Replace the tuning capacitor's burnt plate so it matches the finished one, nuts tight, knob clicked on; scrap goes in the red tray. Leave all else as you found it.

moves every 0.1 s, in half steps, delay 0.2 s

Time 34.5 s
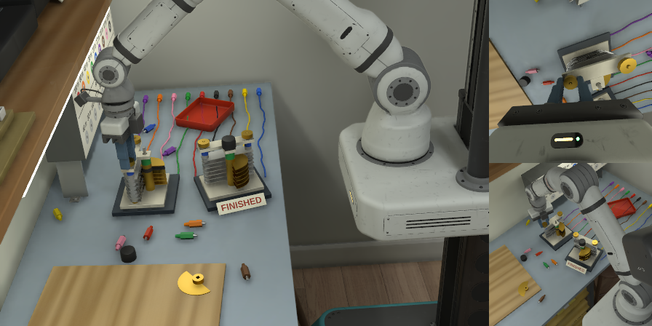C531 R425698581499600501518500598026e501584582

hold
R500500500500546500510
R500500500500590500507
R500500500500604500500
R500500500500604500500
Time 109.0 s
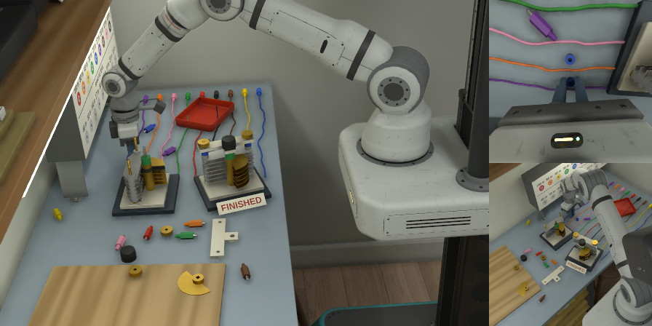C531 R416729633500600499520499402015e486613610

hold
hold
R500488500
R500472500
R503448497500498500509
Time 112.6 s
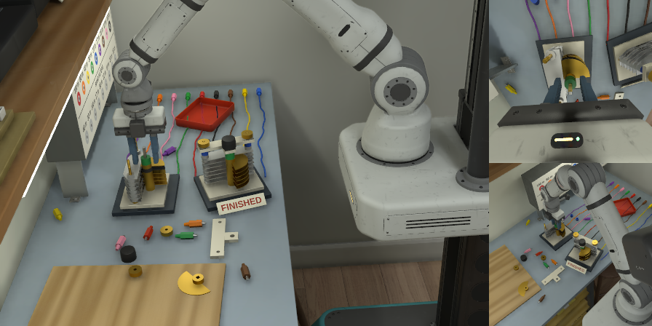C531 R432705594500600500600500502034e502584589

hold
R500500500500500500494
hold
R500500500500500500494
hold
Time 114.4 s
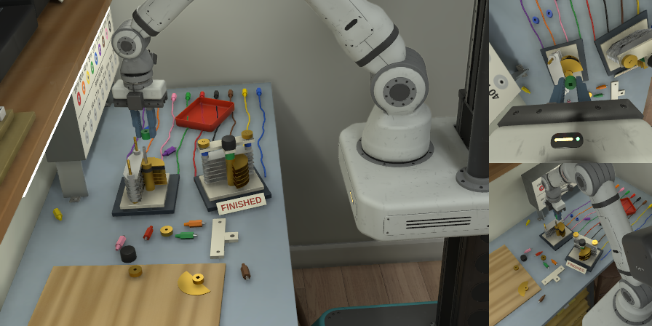C531 R435689599500600500598500481021e510577589

R538520565500582500500
R536536564501580498500
R535558557501574498500
R529578549502564501500
R523592542502552501500
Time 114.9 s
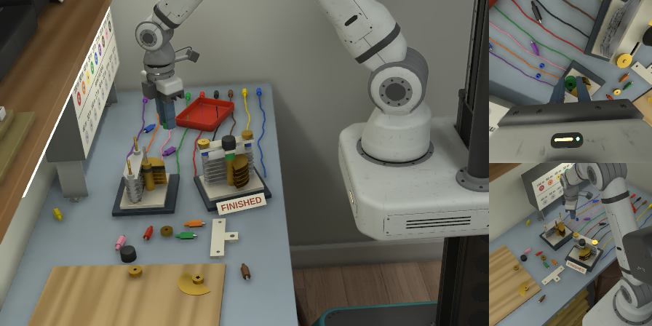C531 R445694617500600500559500419021e514575597

R519594535500542500500
R513588522500530500500
R509576512500516500500
R504562506500506500500
R501550503500502500500
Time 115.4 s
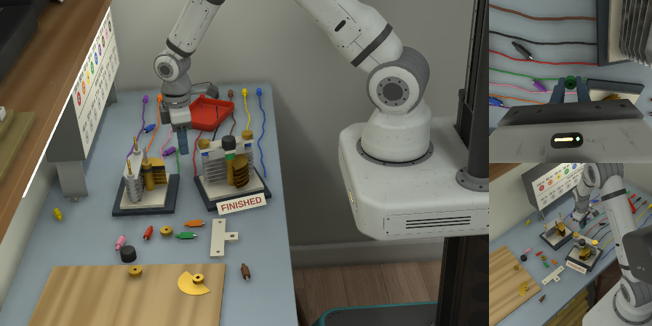C531 R450719626500600500522500402021e505585606

R500534500
R500518500
R500506500
hold
hold
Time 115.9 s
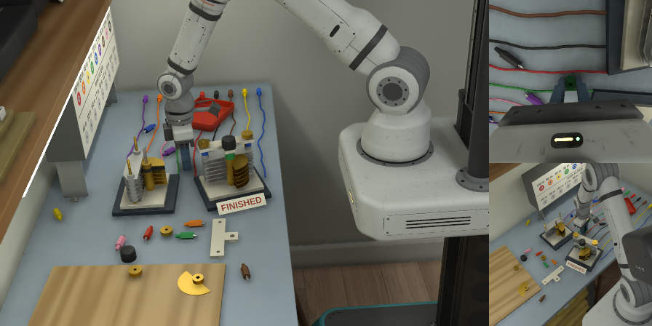C531 R450729626500600500520500402021e499592609

R500500500500500500512
hold
hold
hold
hold
hold
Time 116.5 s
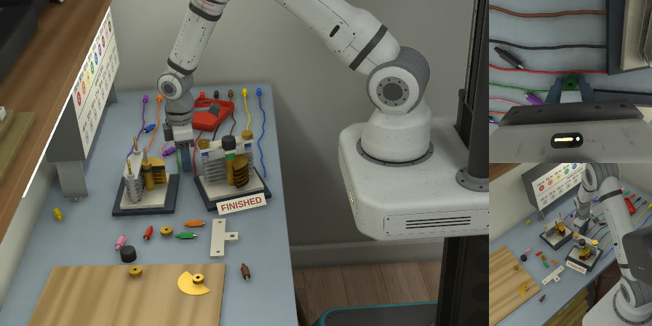C531 R450729626500600500520500402033e499592609

R500492500
R500476500
R501454498500500500497
R499432496
R493416489500502500500
R489408479
R483408470500504500500
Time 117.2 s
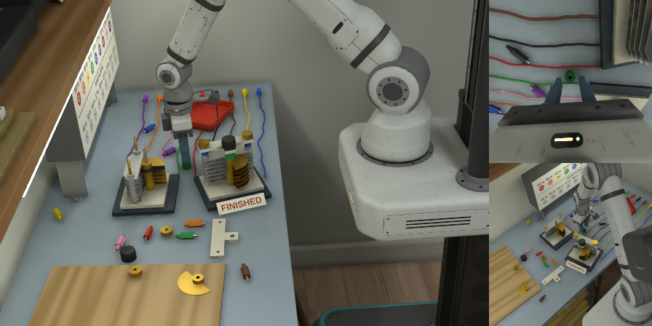C531 R450719626500600500520500402031e503586607

R479410463500504500500
R474422454500504500500
R466438441500506500500
R460462428500508500500
R455482420500510500500
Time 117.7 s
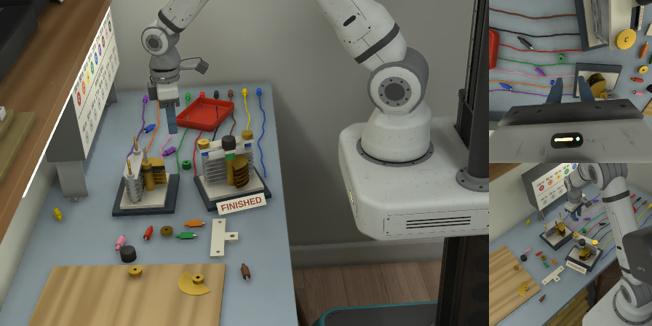C531 R445695617500600500516500401030e513575598

R452494416498510499500
R450498414498510499500
R453500417500508500500
R458502423500508500500
R467506439
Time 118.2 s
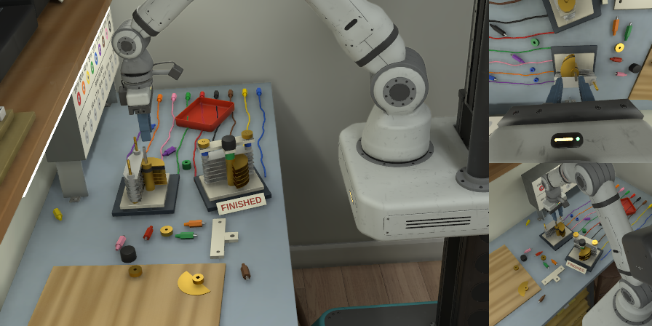C531 R433690595500600500508500400030e509577588

R478510462499504502500
R490510481
R496504494
hold
hold
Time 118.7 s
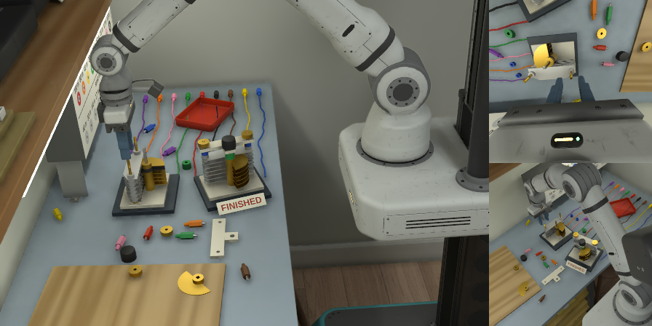C531 R425691581500600500503500400030e504582582

hold
R500516500
R500534500
R500548500
R500552500
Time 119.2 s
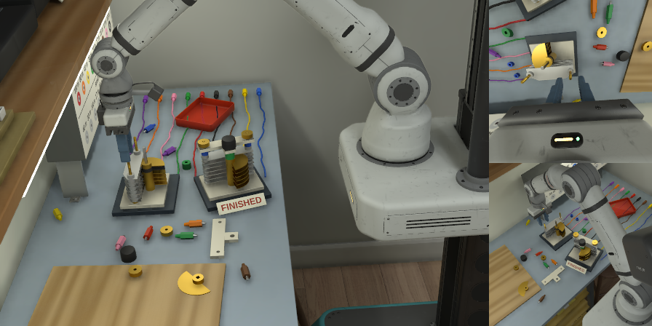C531 R425694581500600500503500400030e503582582

R502548501
R502536501
R502520501
hold
hold
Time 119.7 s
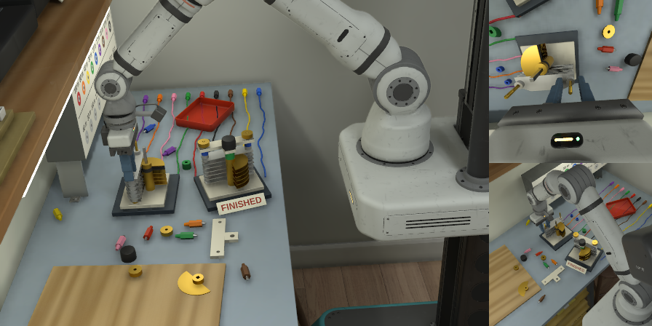C531 R425706581500600500503500400030e498588582

R500498500499500502493
hold
hold
hold
R500498500500500500493
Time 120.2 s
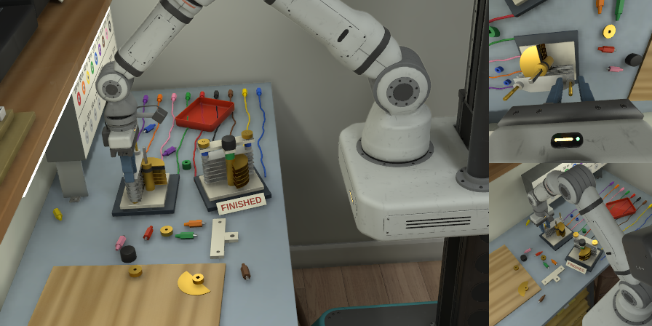C531 R425706581499600500503500400025e498588582

hold
R500500500500500500494
hold
hold
hold
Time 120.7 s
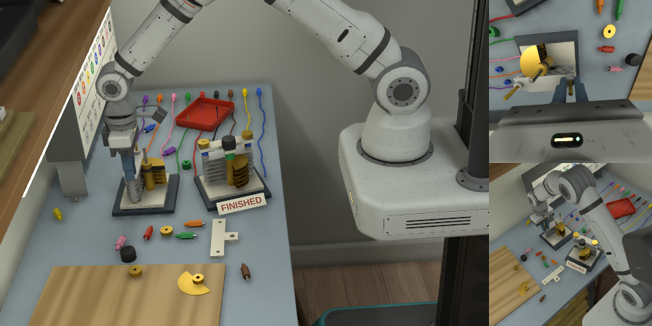C531 R425706581499600500503500400015e498588582

R500484500500500500494
R500466500500500500504
R500454500
R500450500
R500448500
R501450496500498500500
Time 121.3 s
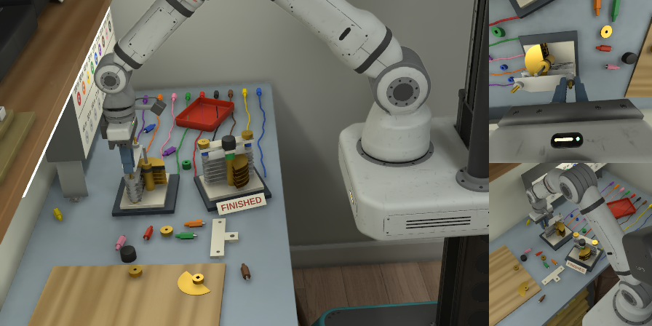C531 R425700581499600500503500400015e500585582

R499470480500482500500
R495496466500462500500
R489526466500438500500
R485548476500422500500
R483560481500416500500
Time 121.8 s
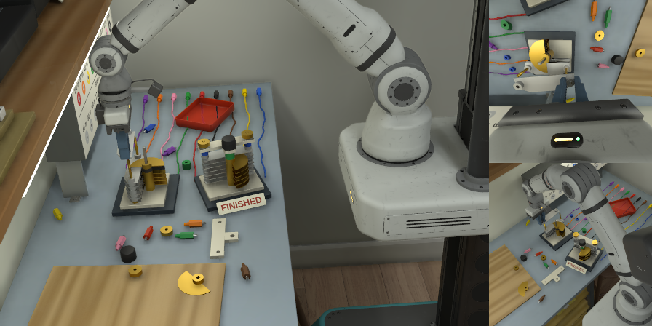C531 R425691577499600500517500401015e504582580

R483568481500414500500
R481562482500412500500
R483558483500412500500
R477558481501414503500
R470558478501418503500
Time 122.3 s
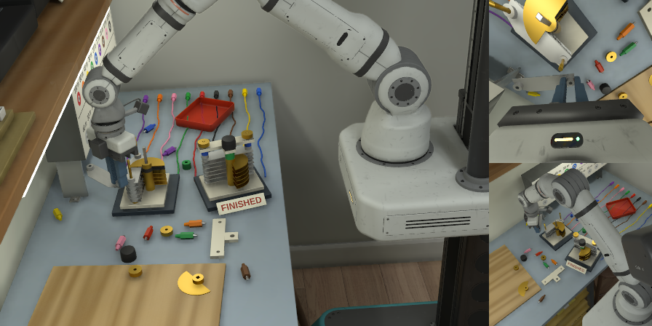C531 R420706571500600500582500442015e495591577

R453550470499440502500
R441542468500466500500
R457544478500486500500
R480546491
R496534499
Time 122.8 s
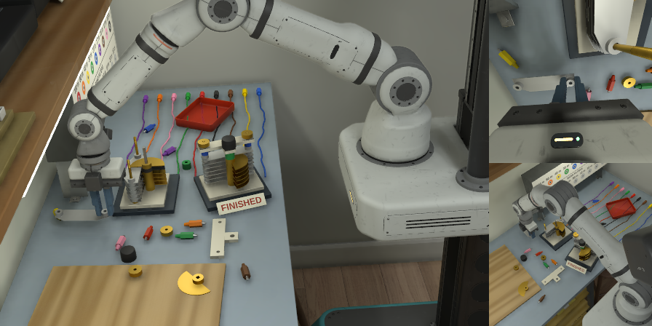C531 R410721564500600500600500501015e485607573

R500518500
R503508499
hold
hold
R500500500500500500500
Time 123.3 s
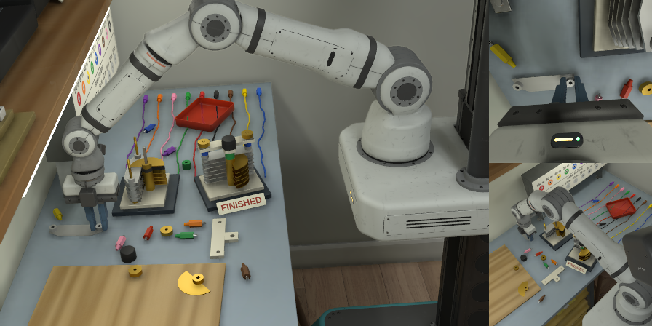C531 R407728563499600500600501502015e482613572

hold
hold
hold
R500500500500500500512
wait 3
R500492500
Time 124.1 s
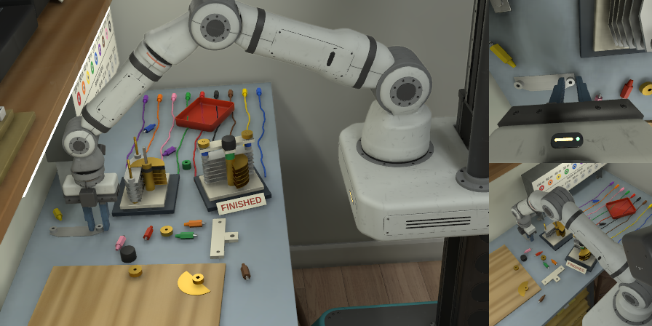C531 R407728563499600500600501502026e482613572

R502478501
R504454501500500500509
R506426506
R512406515
R522400527
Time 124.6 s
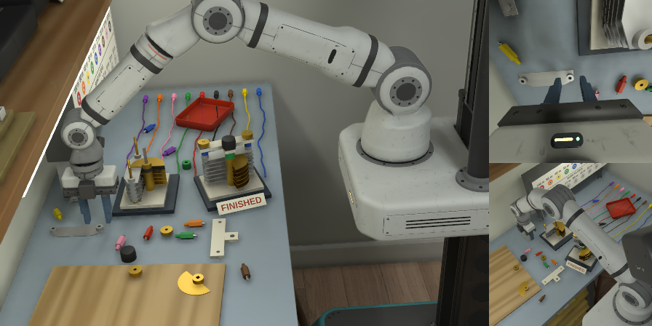C531 R408721563499600500600501502036e483610572

R531402537
R539408546
R546422555501500498500
R556446569
R563470578
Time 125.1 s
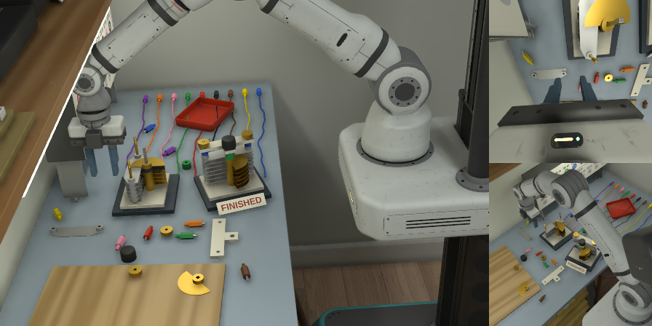C531 R415696573498600500600502502036e495591577

R563488578
R555500567
R537508545
R520512526
R509508510
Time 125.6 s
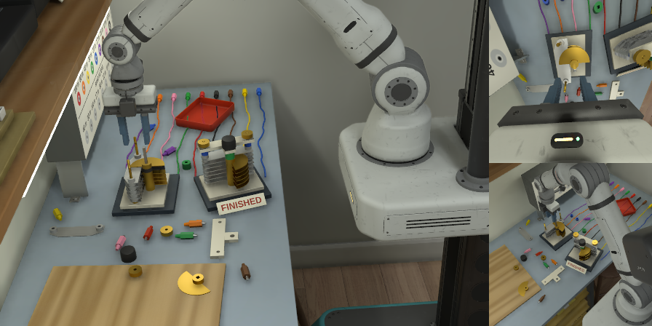C531 R430690592499600500600501502036e507579586

hold
hold
R500512500
R500526500
R500536500
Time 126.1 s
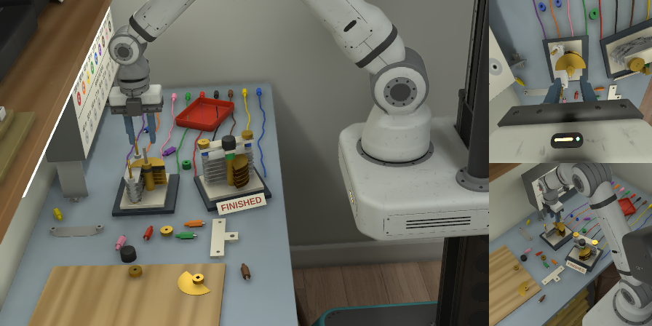C531 R432692594499600500600501502036e508578588

R500542500
R500544500
R500544500
R500536500
R500526500
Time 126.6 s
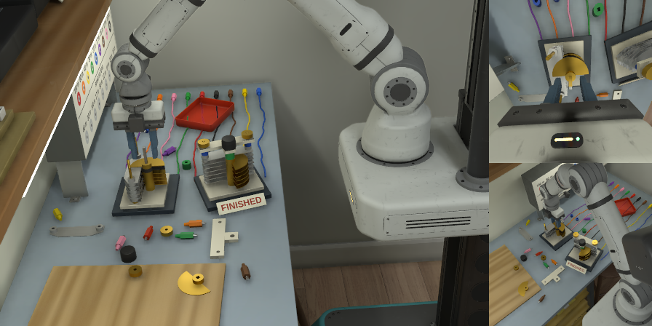C531 R432703594499600500600501502036e504582588

R500512500
hold
hold
R500498500501500498494
hold
R500500500500500500500
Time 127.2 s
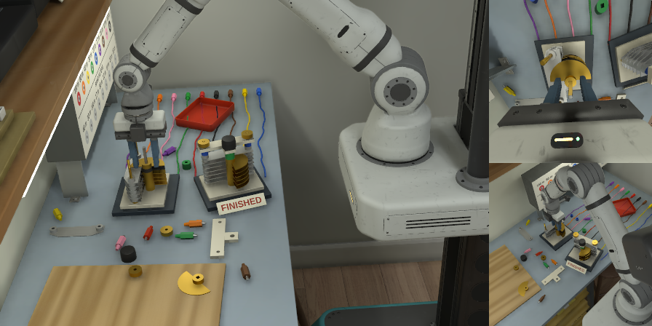C531 R432707594499600500600501502036e501585589

R502500501500500500494
hold
R500500500500500500494
hold
R500500500500500500494
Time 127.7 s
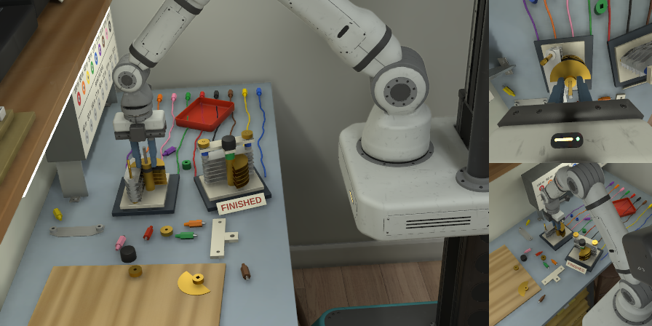C531 R432707594500600500600500502024e500585588

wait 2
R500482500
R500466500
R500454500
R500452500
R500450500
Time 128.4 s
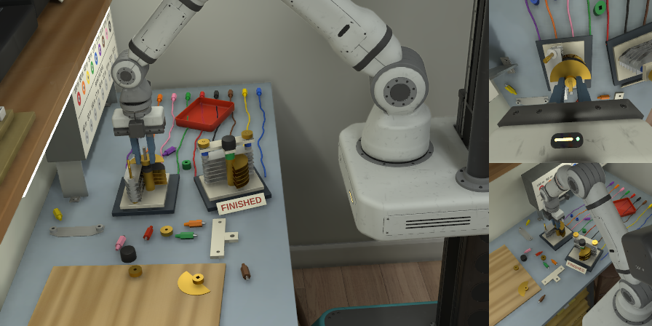C531 R432704594500600500600500502021e502583588

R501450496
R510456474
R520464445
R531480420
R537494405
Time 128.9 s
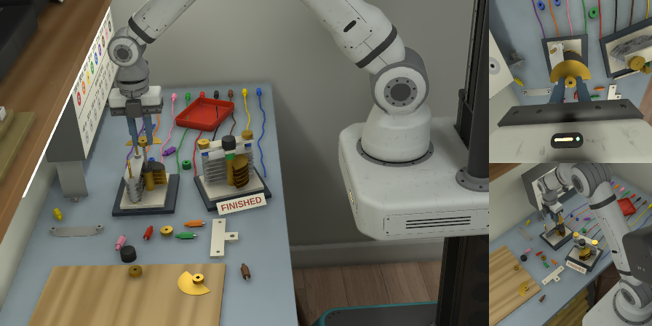C531 R433691592500600500600500502022e509577587

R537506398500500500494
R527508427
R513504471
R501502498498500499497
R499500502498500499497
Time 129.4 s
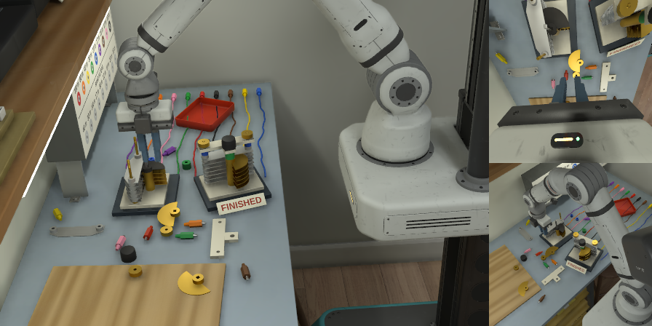C531 R441689569500600501600500502011e515573576

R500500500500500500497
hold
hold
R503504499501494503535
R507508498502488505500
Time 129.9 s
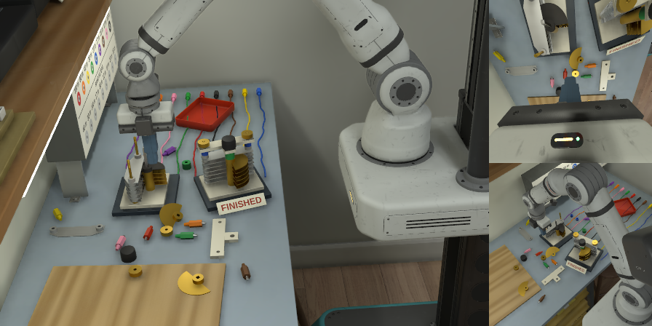C531 R442690569500600500600500502000e515573576

R511514498504480508500
R513518498507474511500
R516522497509470512500
R518522498509468512500
R517522500509468510500
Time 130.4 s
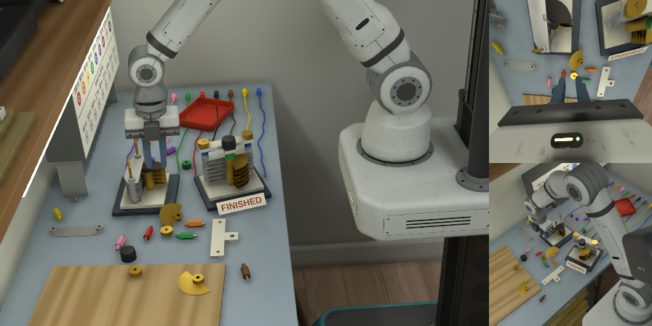C531 R444693568494600503599506516024e516572575

R517522500511468510500
R516524497511468510500
R518524498513468511500
R518522498513468511500
R518522496514468509500
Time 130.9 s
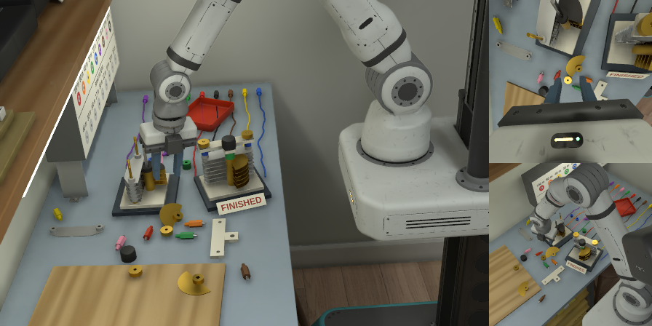C531 R448699568482598509588512546035e519570573

R518522498514470507500
R516524497516470508500
R516524497516470508500
R515526499516470508500
R513528500518470509500
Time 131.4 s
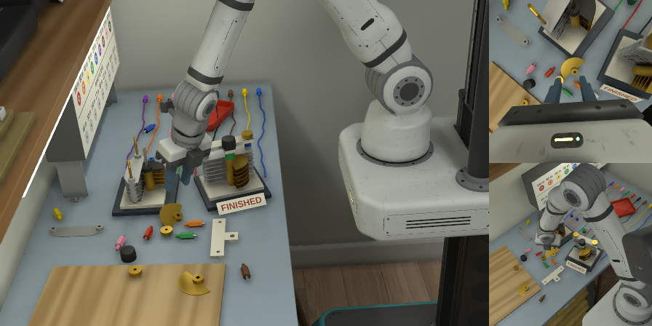C531 R453705567470594515569511571035e519571570

R510534502518470509500
R501542504515474505500
R492546505511480504500
R487542506508490503500
R487532506
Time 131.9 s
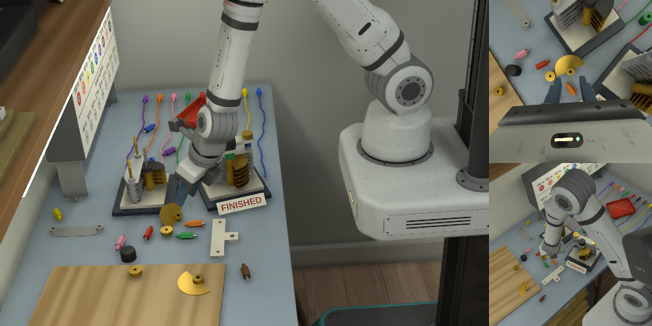C531 R456715567459589519547503588035e513575565

R492518505
hold
hold
hold
R493510502499498502500
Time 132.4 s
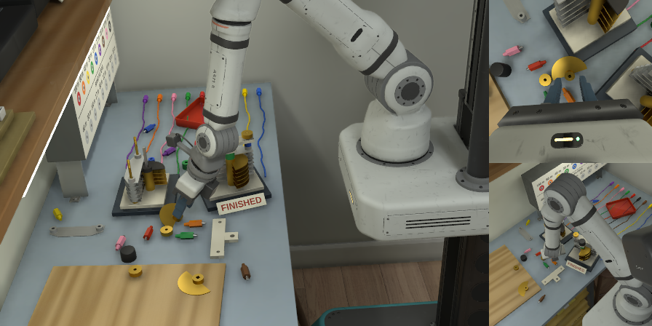C531 R453722569457588521543500590035e506581564

R486522503
R485526507
R487522506
R493512502
R498504499
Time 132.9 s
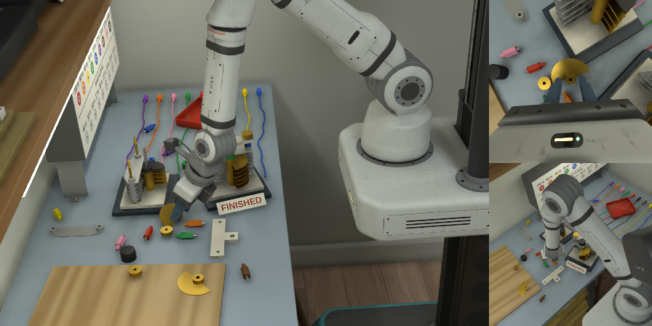C531 R451726569456588520542501591035e503585565

hold
R502500501502500501493
hold
hold
R500498500500500500493
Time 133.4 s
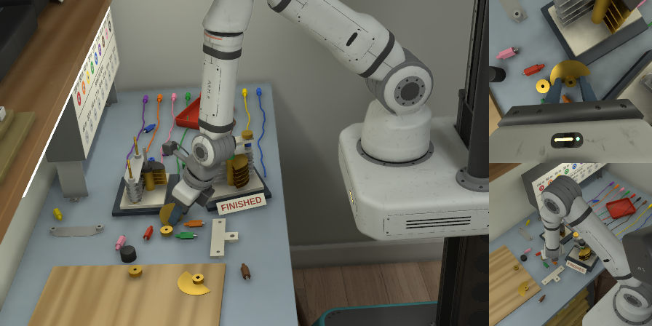C531 R450728570456587520542500591035e501586564

hold
R500500500500500500493
hold
R500500500500500500493
R500500500500500500504
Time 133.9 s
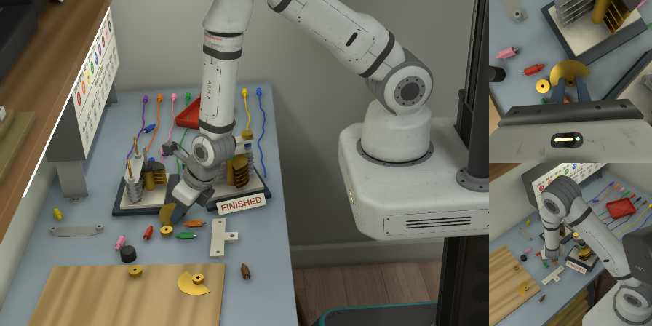C531 R450728570456587521542500591021e501586564

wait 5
R503488503
R505476504498502499500
R506468502494508500500
R504468499492514499500
R505468493488520498500
R505470487484526496500
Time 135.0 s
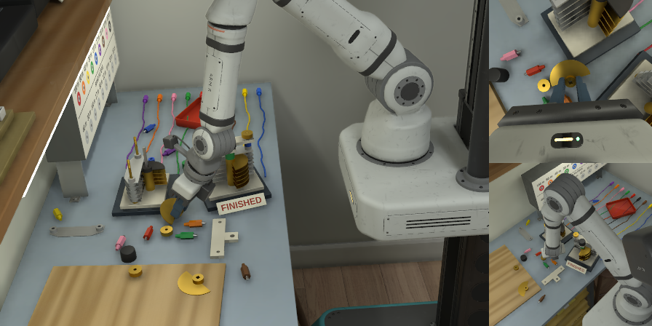C531 R451723570456588520545502589021e504583566

R504476482481530493500
R502484477481530493500
R501492473483532494500
R503494469483532494500
R503498469483532494500
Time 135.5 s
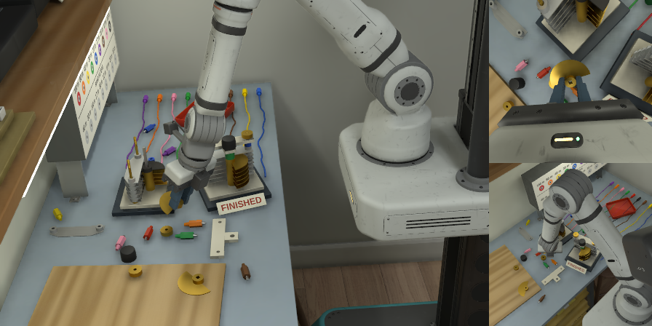C531 R452717567465592516565512575021e510577567

R501500468485532495500
R502502467486534493500
R502502467486534493500
R503504467486534493500
R503504467486534491500
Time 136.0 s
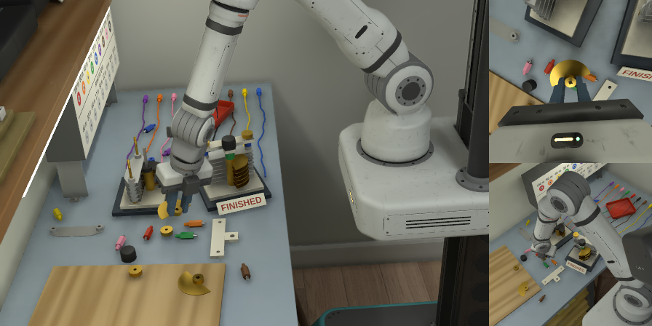C531 R452716558475596512585516550021e511578564

R502504467488534491500
R502502465488534491500
R502502465489532490500
R502504467491532490500
R502508467493534491500
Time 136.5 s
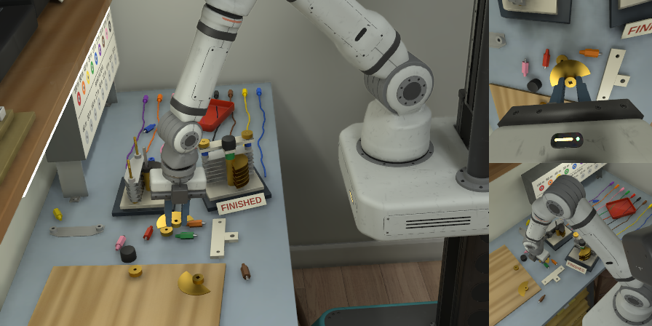C531 R453717548485599506597513518021e509580561

R502512467493534489500
R501518468493532489500
R499526472493530491500
R500536481496520494500
R502542490497510497500
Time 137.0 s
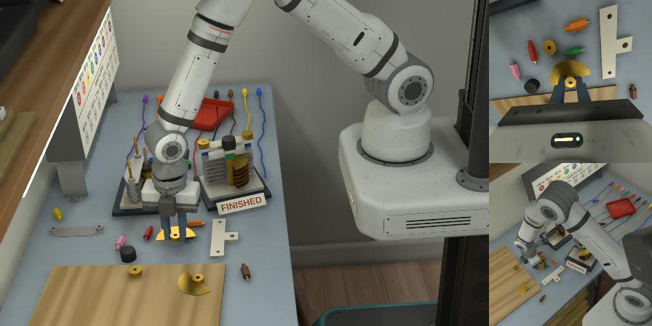C531 R453720539497600502599503486021e505584557

R501532496
R500518500
R500506500
hold
hold
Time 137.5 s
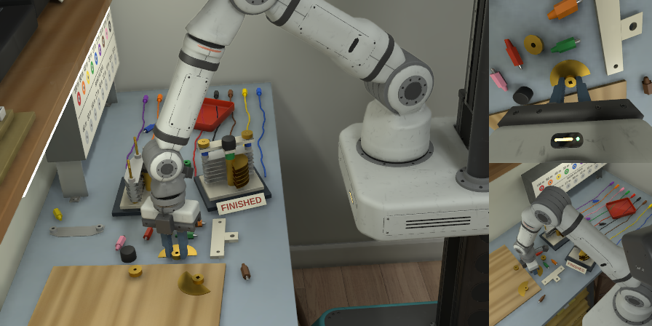C531 R454729536500600499597500476021e500591555

R500502500500500500512
hold
hold
hold
hold
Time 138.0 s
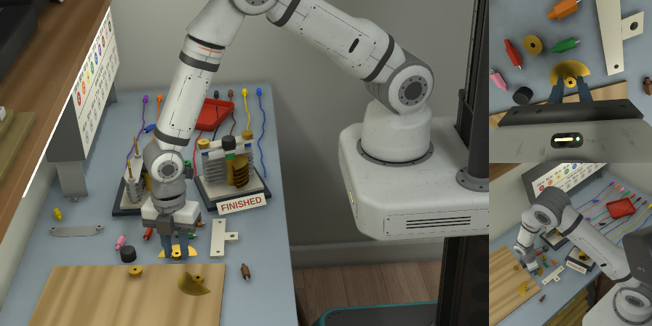C531 R454729536500600500597500476030e500591554

hold
R502490501
R500474500
R495454509500508500497
R487434523500518500500
R477426539500532500500
